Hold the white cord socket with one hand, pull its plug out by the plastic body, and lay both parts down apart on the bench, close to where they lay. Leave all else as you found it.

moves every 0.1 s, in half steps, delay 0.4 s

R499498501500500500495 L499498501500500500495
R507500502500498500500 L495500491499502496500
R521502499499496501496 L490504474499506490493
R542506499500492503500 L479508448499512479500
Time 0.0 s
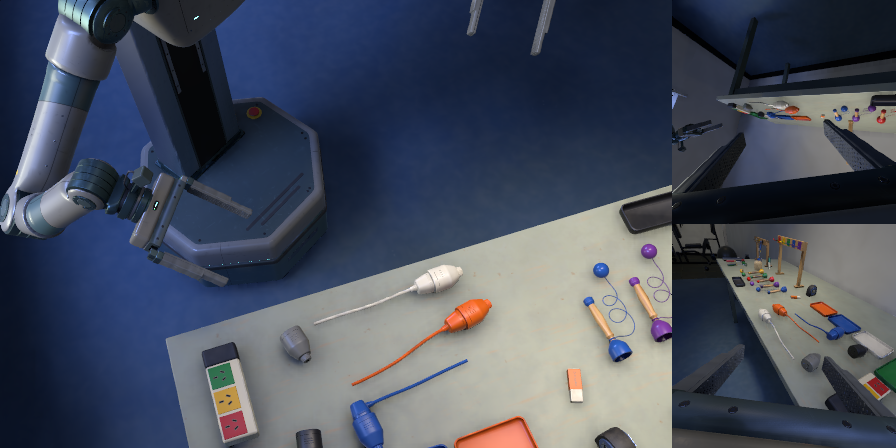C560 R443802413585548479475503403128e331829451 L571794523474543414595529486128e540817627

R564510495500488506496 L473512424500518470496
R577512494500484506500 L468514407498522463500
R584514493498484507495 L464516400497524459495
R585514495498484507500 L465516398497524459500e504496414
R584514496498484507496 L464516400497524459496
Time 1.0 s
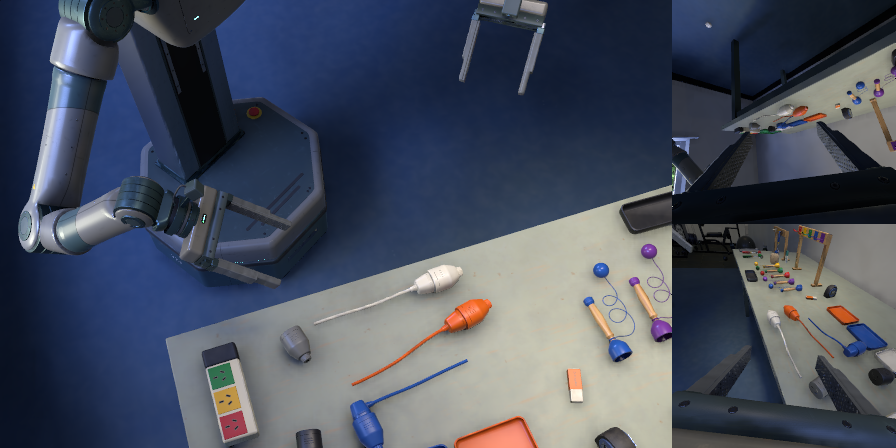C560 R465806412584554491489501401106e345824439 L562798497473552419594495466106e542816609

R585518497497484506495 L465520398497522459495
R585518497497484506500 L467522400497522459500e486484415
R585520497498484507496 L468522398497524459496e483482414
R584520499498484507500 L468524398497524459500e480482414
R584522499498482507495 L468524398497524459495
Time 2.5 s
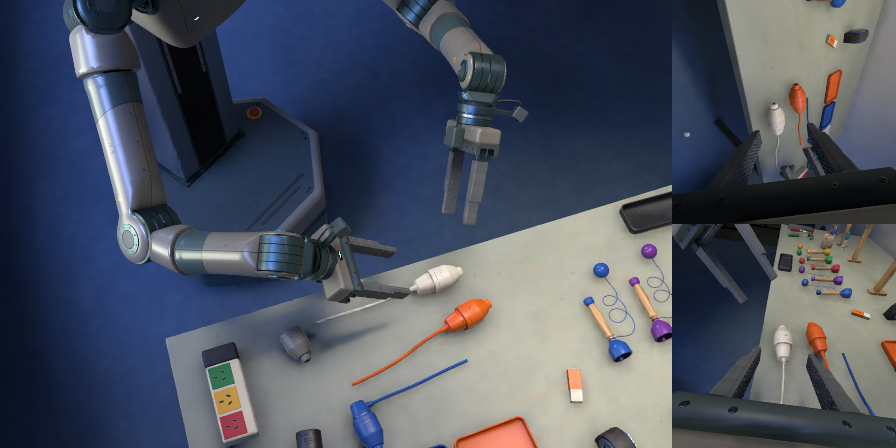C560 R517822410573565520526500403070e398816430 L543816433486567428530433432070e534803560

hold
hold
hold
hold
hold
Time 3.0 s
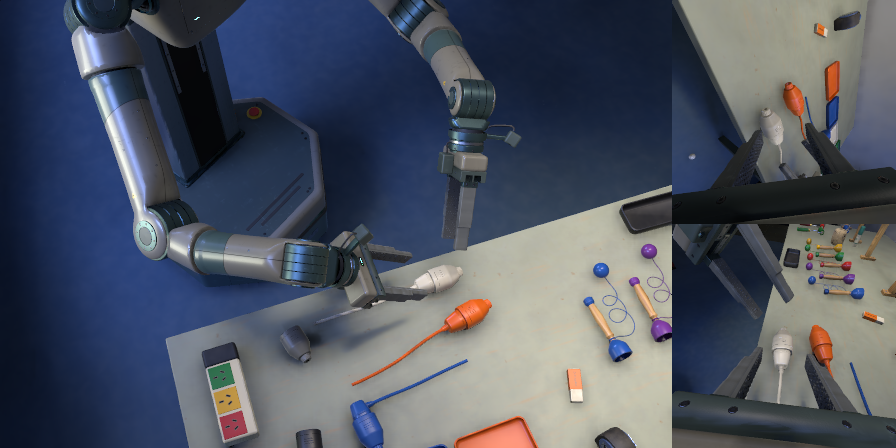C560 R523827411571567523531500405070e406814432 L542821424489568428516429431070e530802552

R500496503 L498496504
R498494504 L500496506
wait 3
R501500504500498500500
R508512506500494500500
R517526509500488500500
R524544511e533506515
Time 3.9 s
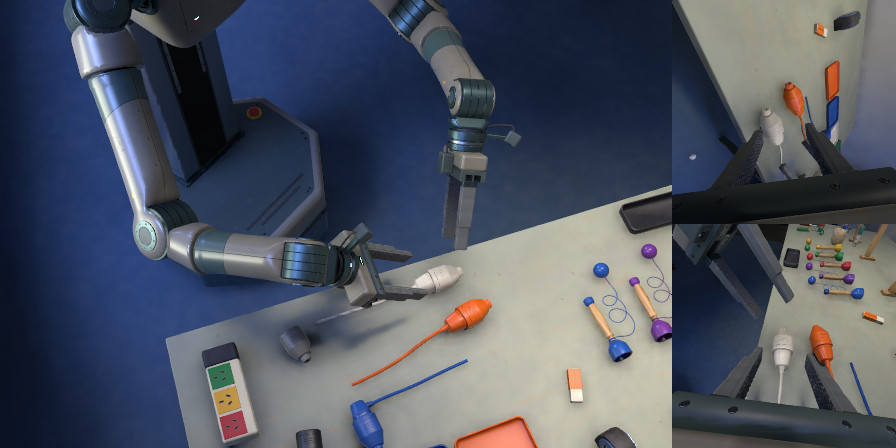C560 R523827411571567523530500405070e405814432 L542821425490569428516430431070e530802552

R527554511e530514521
R522554509e525518521
R517546509
R511534506
R507524504
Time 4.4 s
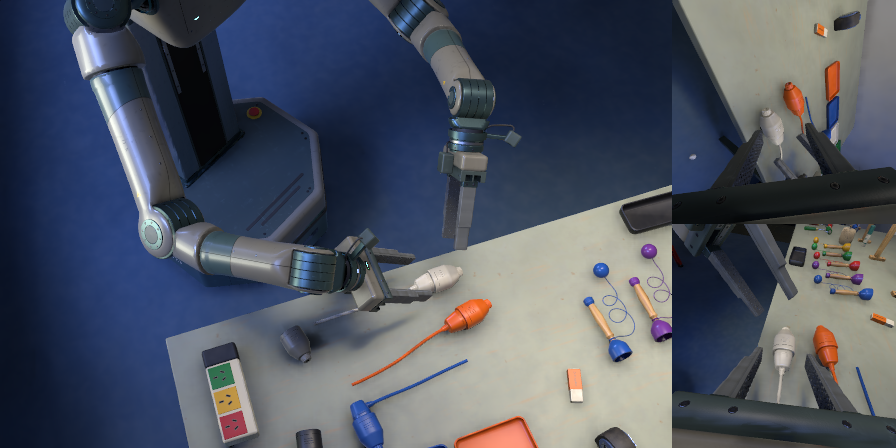C560 R526831412570567527535500406070e408814433 L542821425490569428516430431070e530802552

R504512504
hold
hold
R500498503500500500460
R499498501500500500460
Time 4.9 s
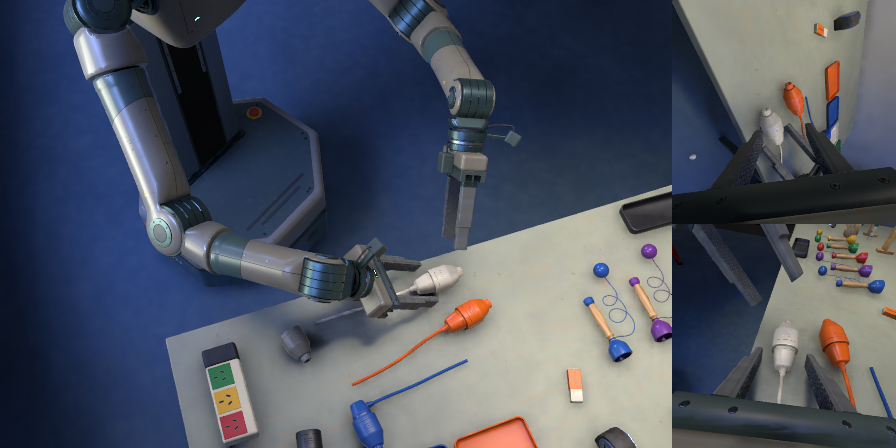C560 R529840413570567527536501407070e411818436 L542821425490569428516430431070e530802552

R499498501500500500460
R500496503500500500463
hold
hold
R500468503497506500500 L489508488500498500500
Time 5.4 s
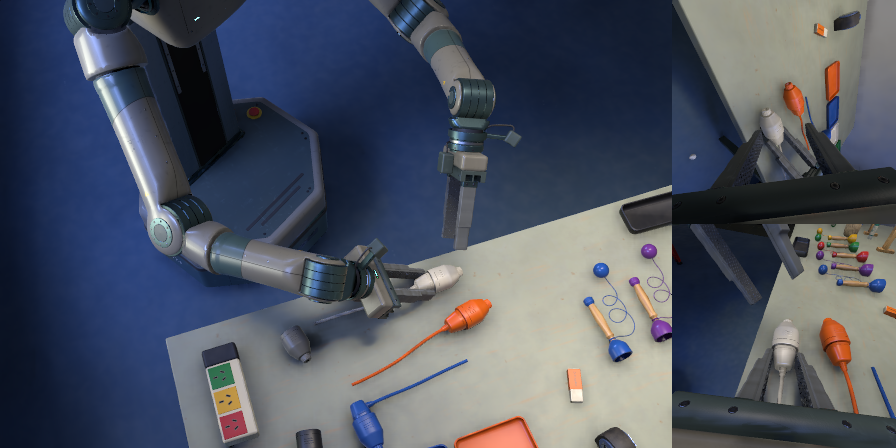C560 R529841413570567527536501407034e411818436 L542821425490569428516430431070e530802552

R498442504497512500500 L478522474500494500500
R496428507499514499500 L473534459500492500500
R494436511501512499500 L473538454499492499500
R495458510501508499500 L480534461499494499500
L487526471
L492512486
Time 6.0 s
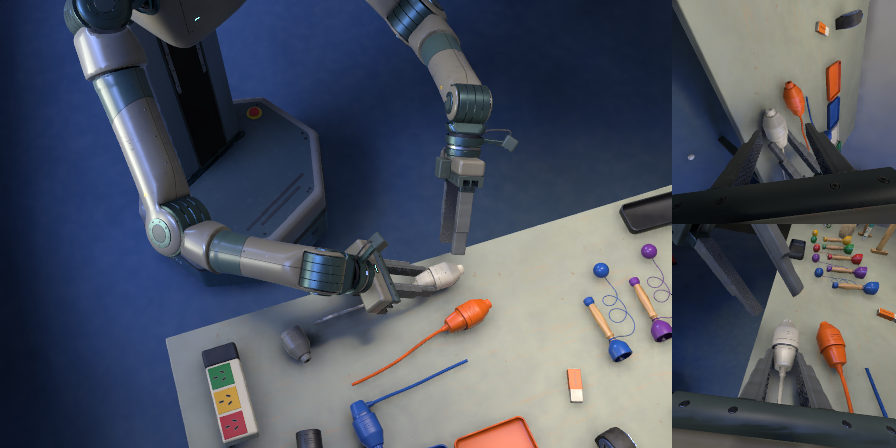C560 R529836413570567523532500405033e410817435 L540823422491569428517430431070e529802551

L496504496500498500500
hold
hold
hold
hold
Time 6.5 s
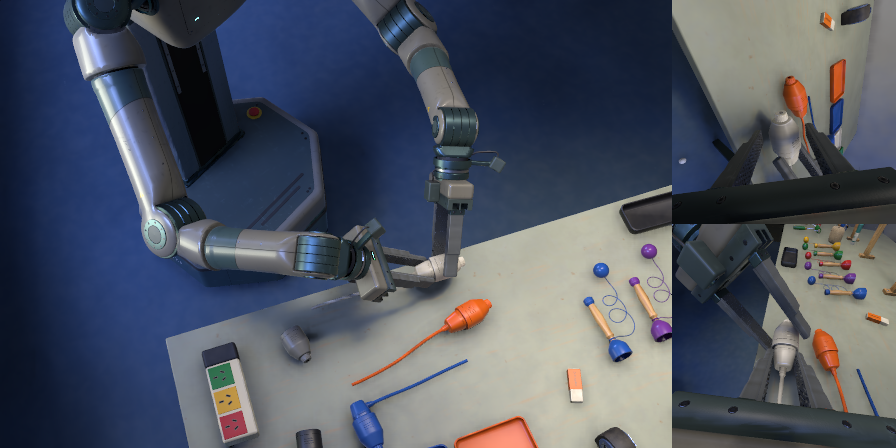C560 R529830414572567520527500404033e409816434 L537830415493568427519429432070e523803545

L500496503500500500460
L500496503500500500460
L500496503500500500460
L500498503499500501490
R497496503 L500498503499500501490
R493496501 L501498504500500500490
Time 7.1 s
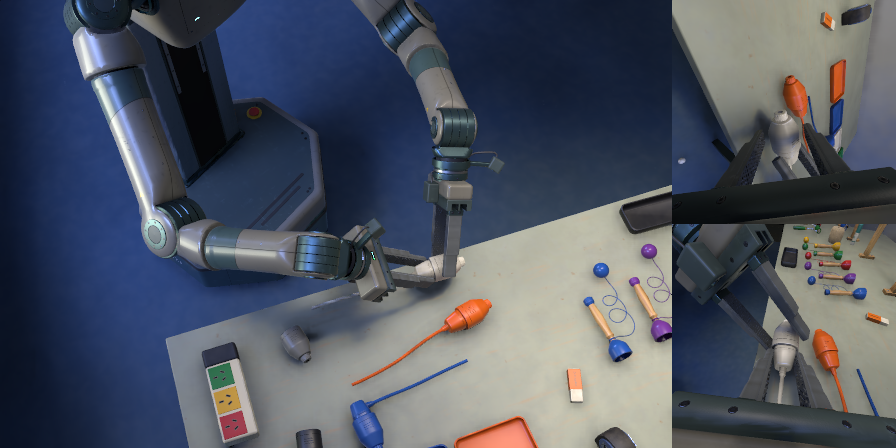C560 R529830414572567520527500404033e409816434 L536829415494569428519430432049e523803545

R489496500
R485496498 L505498506
R477496496 L510498505
R470496495 L515498508
R463496493 L522498509499498499500
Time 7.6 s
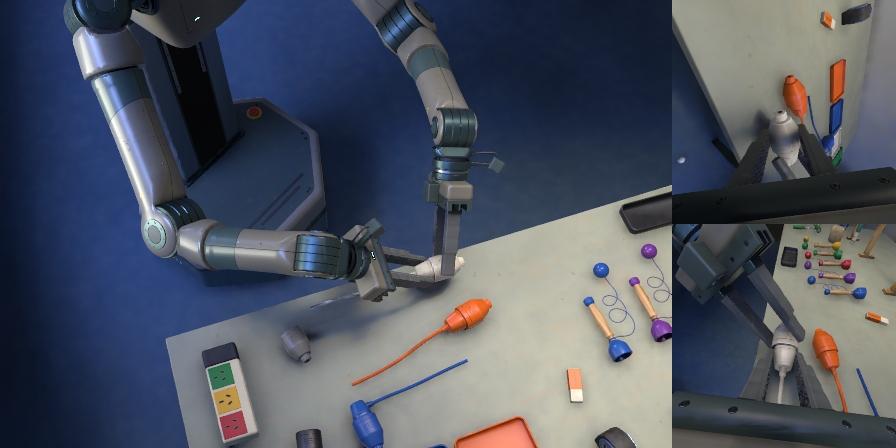C560 R528830414572567520527500404033e409816434 L536829415493568427519430432046e523803545

R455498490e476504495 L528500512
R447500487 L536500513
R441500484 L541500514
R450496487 L525496509
R468498495 L507496504
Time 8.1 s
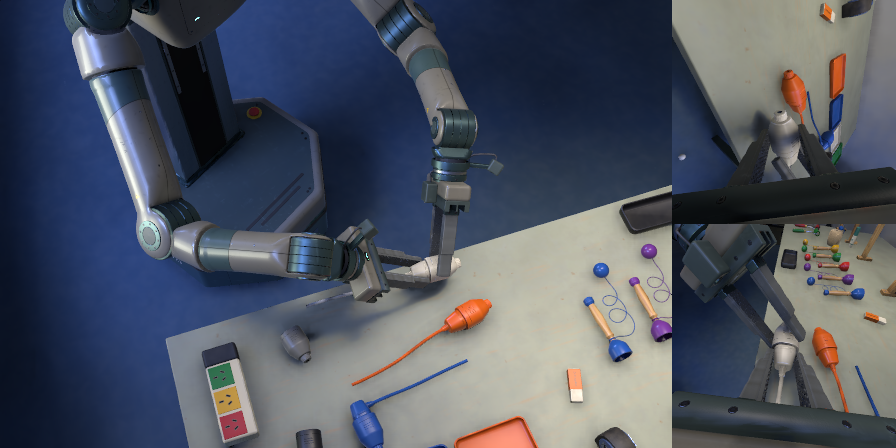C560 R526829414573565520527500404034e406817434 L534829414491568427519430432046e523803544

R479496498
hold
hold
hold
R499514482500504500500
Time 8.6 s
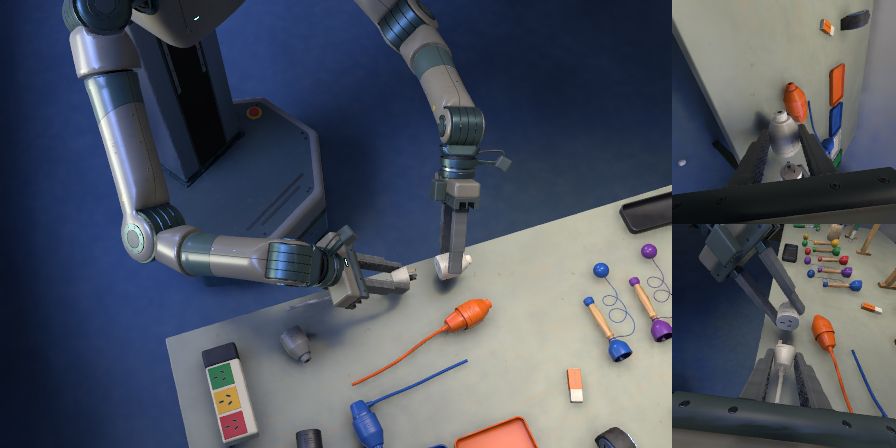C560 R517829411572567520527500404033e399818432 L540830416494568427519429432046e524802546

R500532465500510500500
R501550460500514500500
R501556472500516500500
R501550486499514501500
R499538496
R500520500
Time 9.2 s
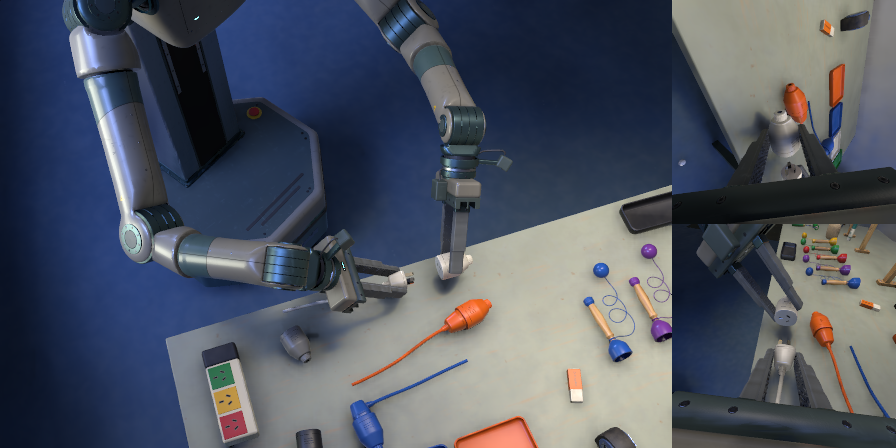C560 R516831408572567519526500403033e398818432 L540829416494568427519429432046e524802546

R500510503500502500500
hold
hold
R500496503
hold
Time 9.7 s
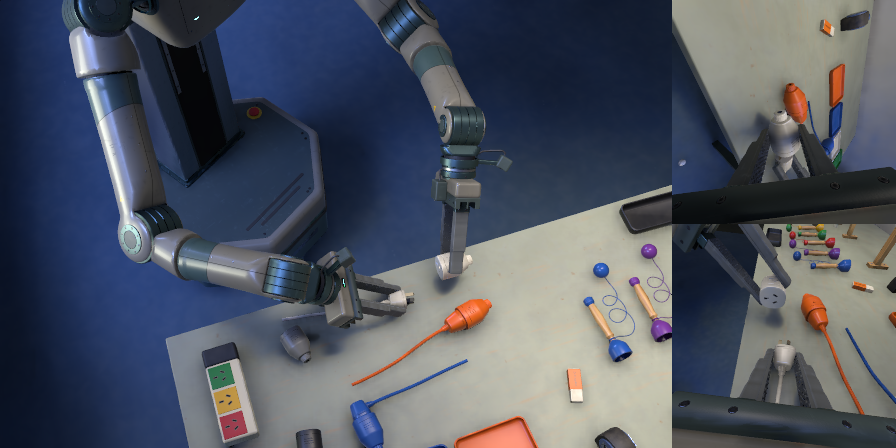C560 R516841404573567513518500402033e396822434 L540829416493568427519429432046e524802546

R500496503500500500528
hold
hold
hold
R500488503
R498472504499498499500
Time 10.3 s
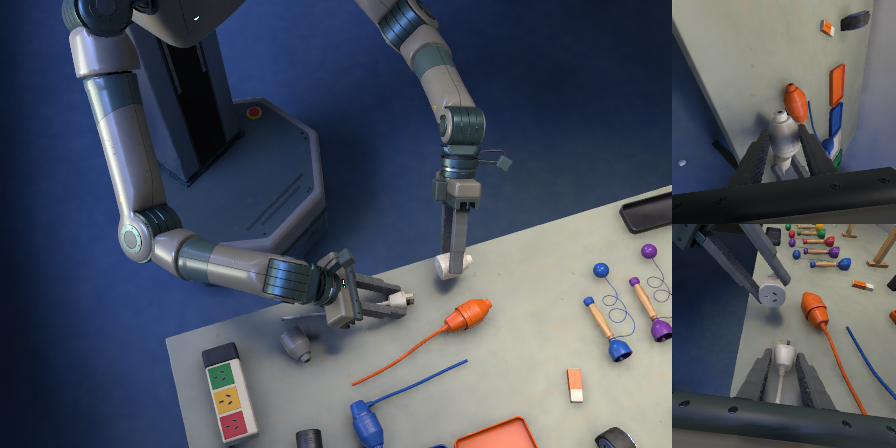C560 R516842404573567513517501402054e396822435 L540830416493568427519429432046e524802546

R509452516499496499500e523486495
R529440531499492501500
R554442546499490501506
R575452554500488500500 L501498504
R582470552500490500500
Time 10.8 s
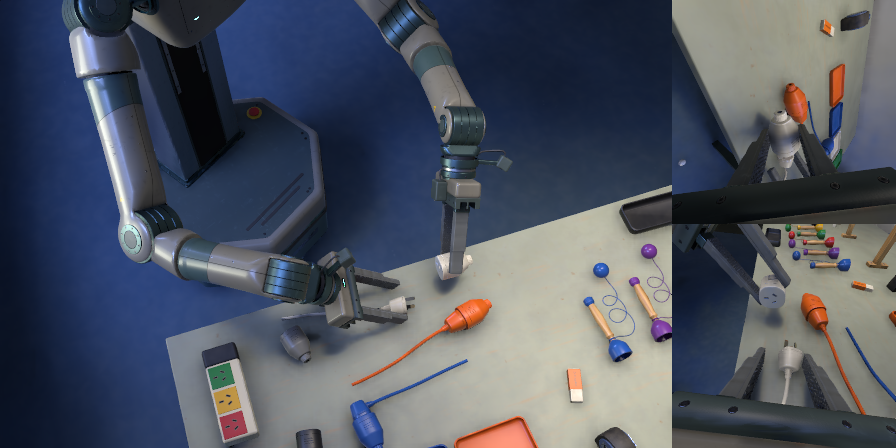C560 R516840404573567513518501402061e396822434 L540830416493568427519429432046e524802546

R578480545500490500500
R564488533
R546492523500496500500
R529496514
hold
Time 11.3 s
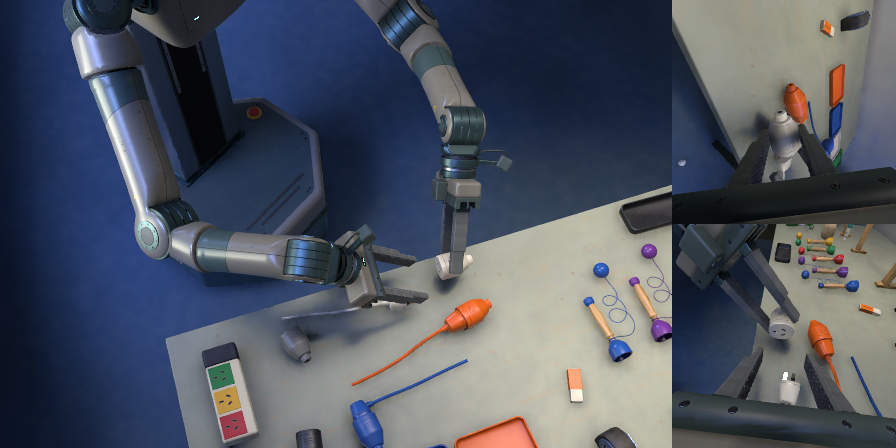C560 R527831412572567518524500403067e407817434 L540830416493568427519429432046e524802546

hold
hold
R500498503499500499460
R500498503499500499460
R500498503500500500460
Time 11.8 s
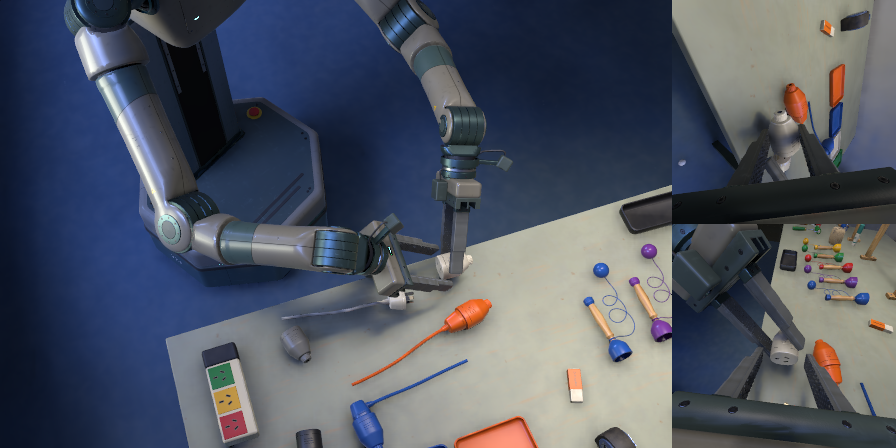C560 R536829416571567520527501404067e415814436 L540830416493568427519429432046e524802546

R498498504500500500490
R498498504500500500490
R498496504500500500490
hold
hold
R500498503
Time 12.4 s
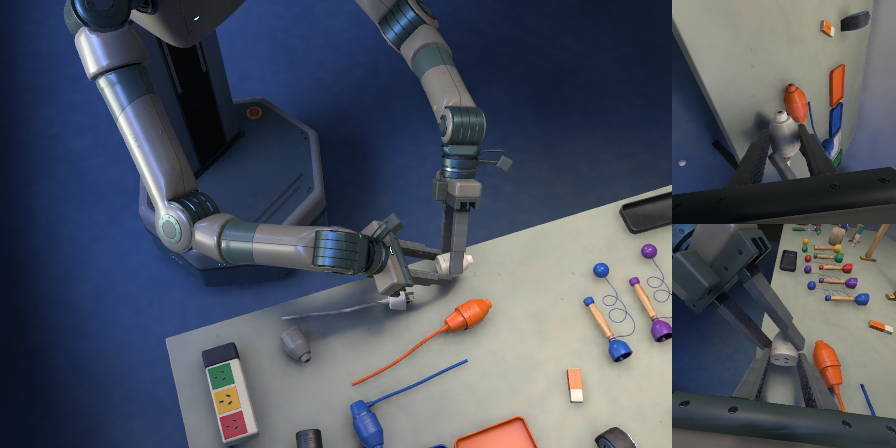C560 R536829416572567520527500404043e416814436 L540830416494568427519429432046e524802546

hold
hold
L498496504500500500532
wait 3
R500500503 L500494506
R503516500500496500500 L501480521
R506534500500492500500 L503460538
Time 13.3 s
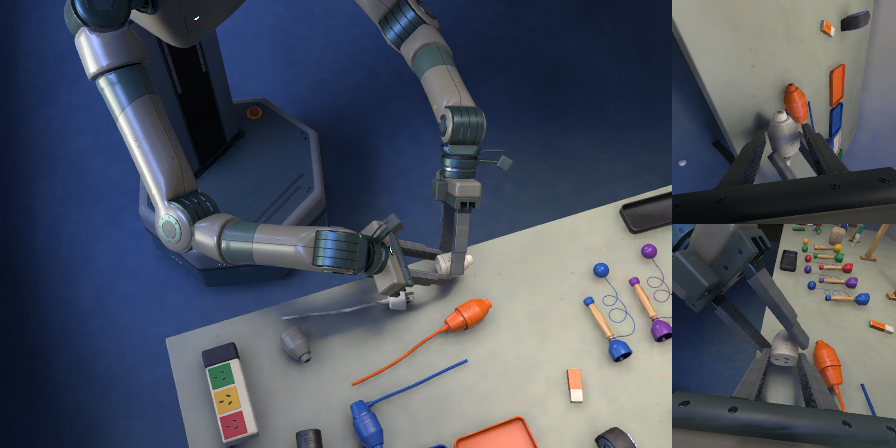C560 R536830416572567520527501404043e416814436 L540829416493568427519429432076e524802546

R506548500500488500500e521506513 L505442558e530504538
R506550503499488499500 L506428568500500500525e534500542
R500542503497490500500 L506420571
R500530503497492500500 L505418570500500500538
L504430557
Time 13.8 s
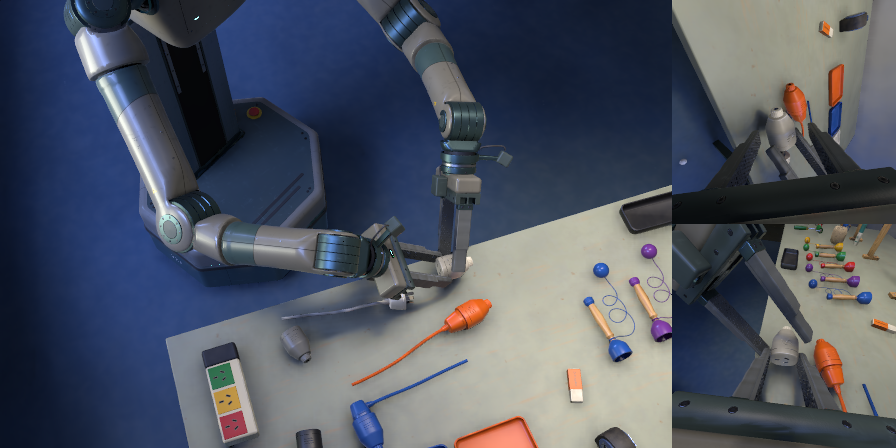C560 R537832416571567522529501404043e416814436 L540827418494568427519429432078e526802548

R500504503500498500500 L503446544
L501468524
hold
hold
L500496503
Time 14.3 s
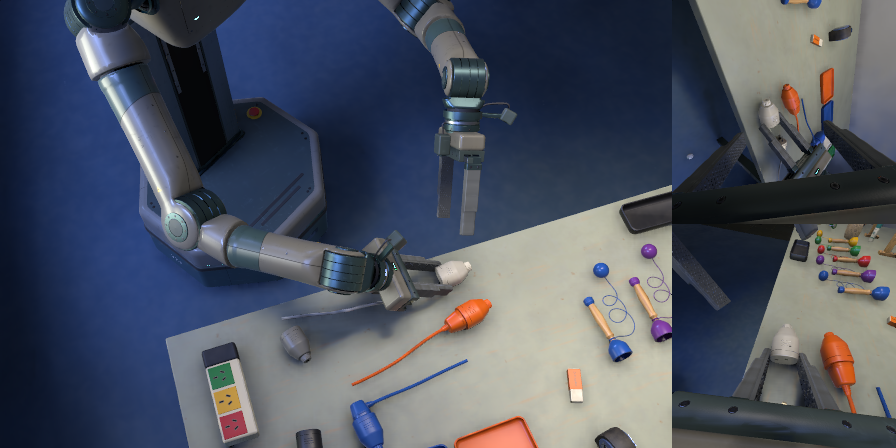C560 R537840416570567526536500407043e418816438 L542812431494568427519429432128e533802557

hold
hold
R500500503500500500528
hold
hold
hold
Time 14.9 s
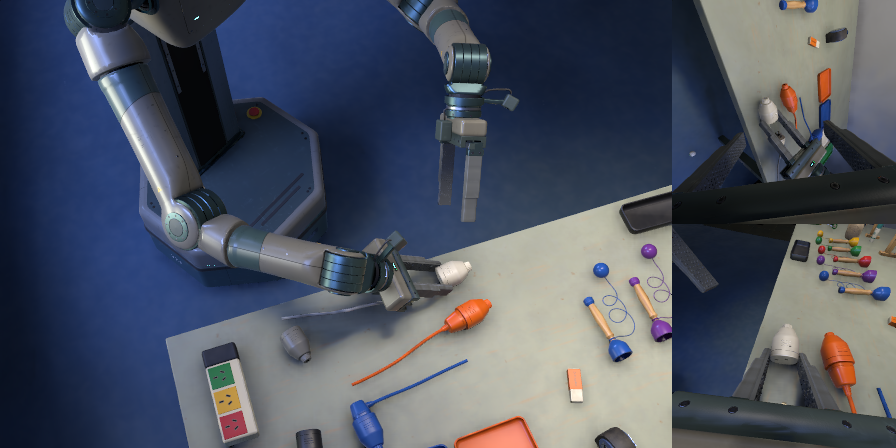C560 R537840416570567527536500407043e418816438 L542809434494568427519429432128e535800559

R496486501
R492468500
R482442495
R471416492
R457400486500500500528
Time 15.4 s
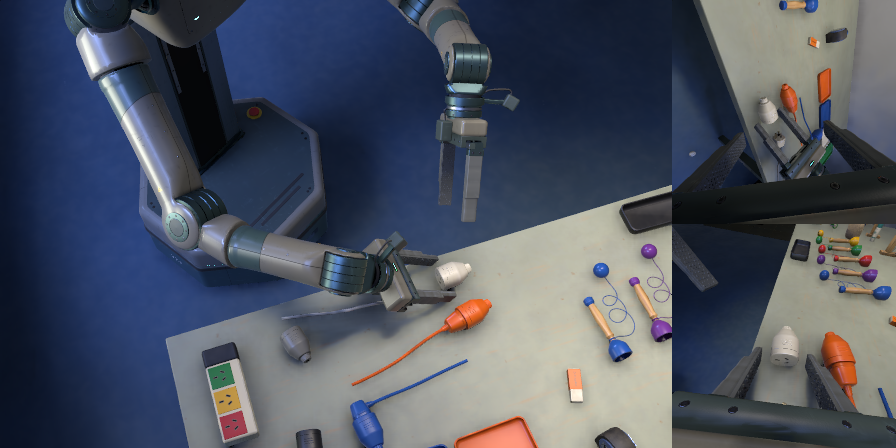C560 R538841416569567527536500407071e418816438 L542809434494568427519429432128e535800559

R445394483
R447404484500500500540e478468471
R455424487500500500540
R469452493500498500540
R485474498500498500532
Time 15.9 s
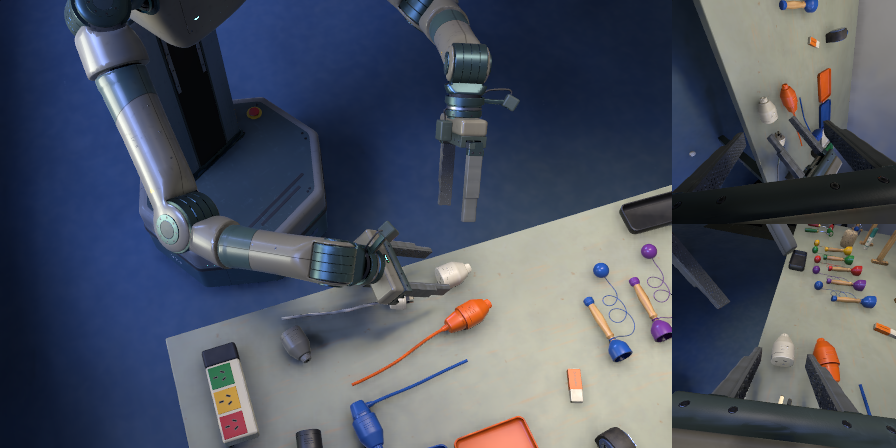C560 R533827414570567526535500406071e415812435 L542809434494568427519429432128e535800559

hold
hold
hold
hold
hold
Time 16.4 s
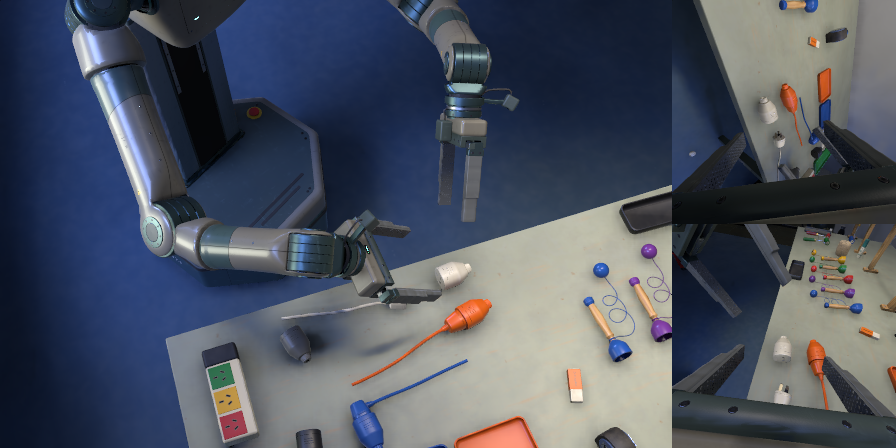C560 R525815412570567527536500407128e411808430 L542809434494568427519429432128e535800559

hold
hold
hold
hold
hold
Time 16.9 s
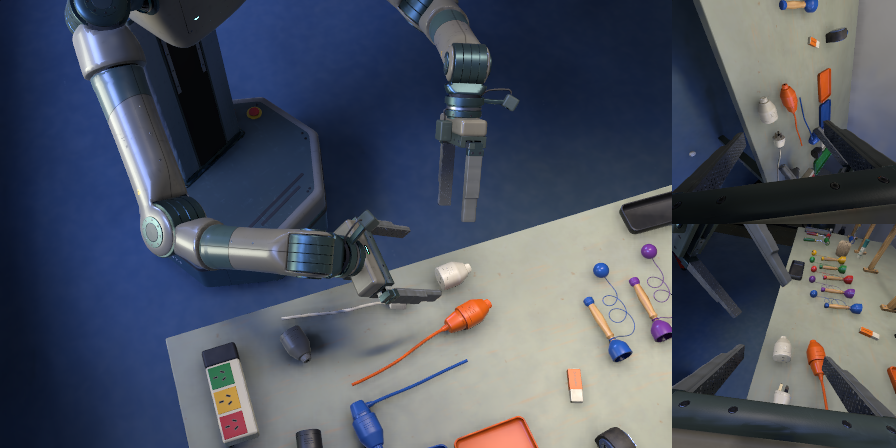C560 R525815412570567527536500407128e411807430 L542809434494568427519429432128e535800559

hold
hold
hold
hold
hold
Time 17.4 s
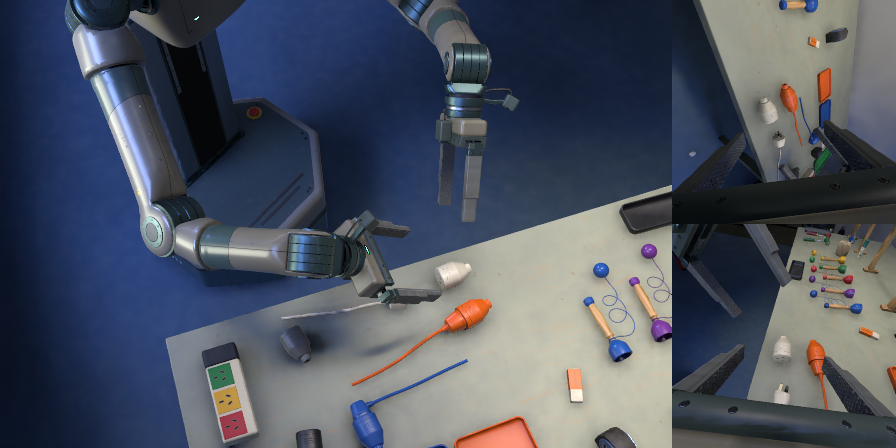C560 R525815412570567527536500407128e411807430 L542809434494568427519429432128e535800559

done
